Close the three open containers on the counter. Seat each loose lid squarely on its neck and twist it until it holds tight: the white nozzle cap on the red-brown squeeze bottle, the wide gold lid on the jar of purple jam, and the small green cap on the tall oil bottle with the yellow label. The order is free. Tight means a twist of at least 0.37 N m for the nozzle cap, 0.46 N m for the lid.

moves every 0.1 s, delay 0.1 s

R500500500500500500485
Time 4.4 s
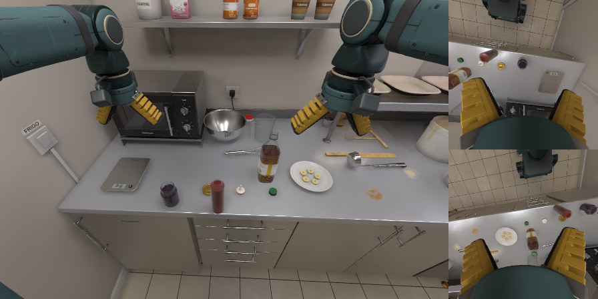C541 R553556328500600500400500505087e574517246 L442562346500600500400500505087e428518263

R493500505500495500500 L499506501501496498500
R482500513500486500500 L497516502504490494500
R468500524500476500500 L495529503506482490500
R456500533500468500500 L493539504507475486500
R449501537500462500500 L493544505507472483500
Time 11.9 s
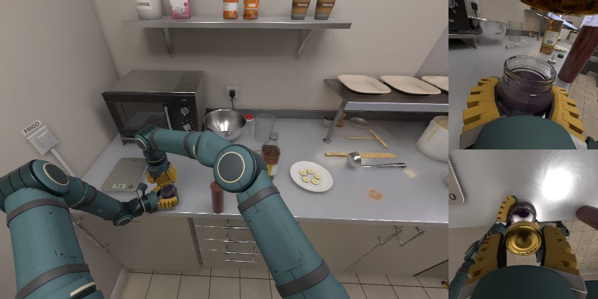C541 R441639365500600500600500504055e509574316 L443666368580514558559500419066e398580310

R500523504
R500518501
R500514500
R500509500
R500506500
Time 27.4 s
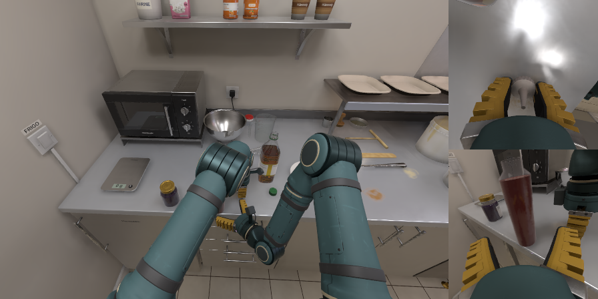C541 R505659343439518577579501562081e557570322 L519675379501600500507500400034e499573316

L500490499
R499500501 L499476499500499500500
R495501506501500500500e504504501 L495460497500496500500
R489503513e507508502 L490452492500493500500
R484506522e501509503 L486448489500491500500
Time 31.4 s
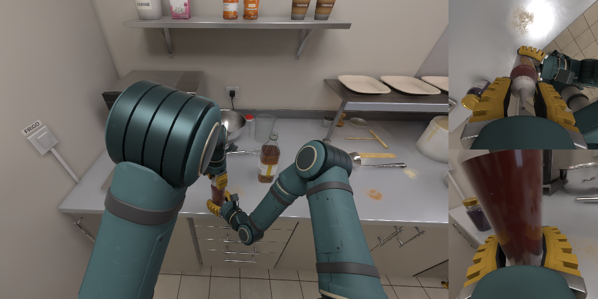C541 R493663359440517578579500561051e557578325 L493630357501600500557500418035e485531289

hold
hold
L500506499
hold
L501504500
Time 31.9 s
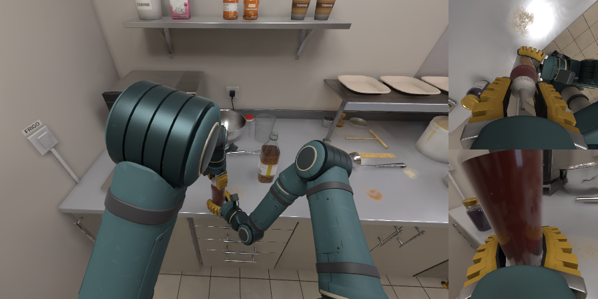C541 R493663359440517578579500561051e557578325 L493630357501600501557500418035e485531290

hold
L500503500
hold
L501503501
hold
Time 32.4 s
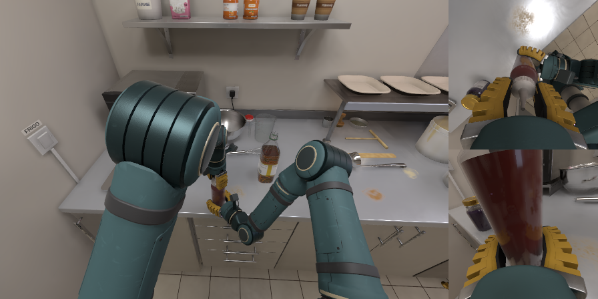C541 R493663359440517578579500561051e557578325 L493630357501600500557500418035e485531290

hold
L502503500
L502503499
L501503498
hold
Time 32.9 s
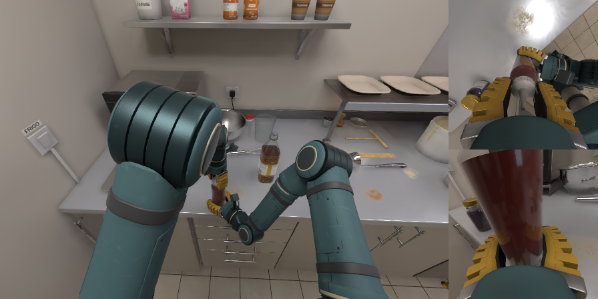C541 R493663359440517578579500561051e558578325 L493630357501600500557500418035e485531289

L500503498
L499503499
L499503499
L499503499
L499503499
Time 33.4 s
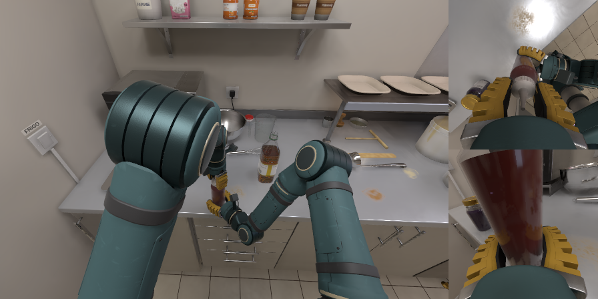C541 R493663359440517578579499561051e557578325 L493630356501600501557500418034e485530289

L498503500
hold
L499503501
L499503502
hold
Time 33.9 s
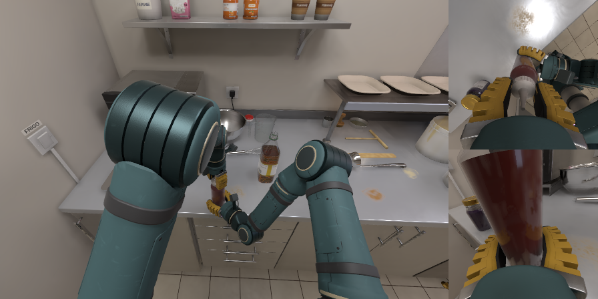C541 R493663359440517578579499561051e557578325 L493630357501600500557500418034e484530290

L500504502
L501504502
L501503502
L501503501
L502503500
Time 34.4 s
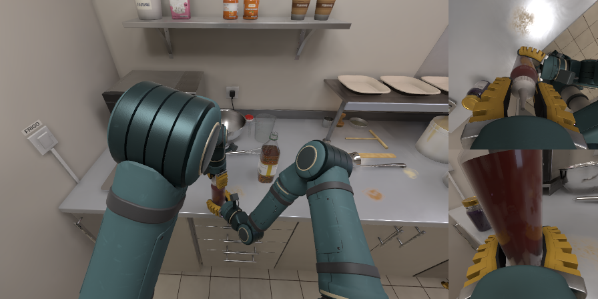C541 R493663359440518578579500561051e557578325 L493630357501600500557499418034e485531290

hold
L502503499
L502503498
hold
L502503498
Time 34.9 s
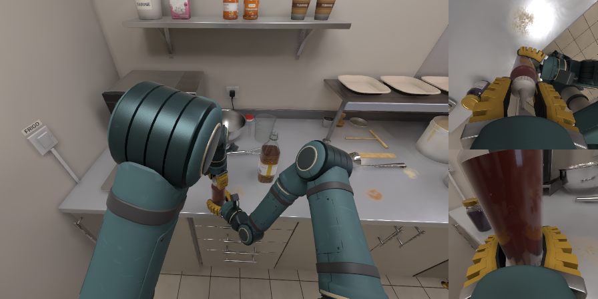C541 R493663359440517578579500561051e558578325 L494630357501600501557500418034e485531289

L501503498
L501503497499500500500
L500503497
hold
L498504498
